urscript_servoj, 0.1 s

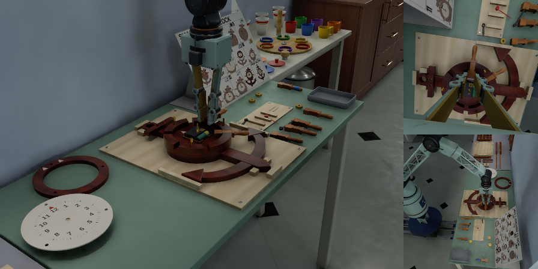R joints 6 45 87 0 48 -96, 897 -84 87, 0 0 -100, -100 0 0, 23. Torso joints 38. Base. Camera 175 898 657, 53 -71 -46, -80 -60 -1
servoj([0.0973, 0.7835, 1.5181, 0.0007, 0.8397, -1.6733])
rq_move(222)
set_torso([0.038])
set_base([0.000, 0.000, 0.0000])

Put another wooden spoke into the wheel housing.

servoj([0.0953, 0.7841, 1.5192, -0.0005, 0.8388, -1.6693])
rq_move(255)
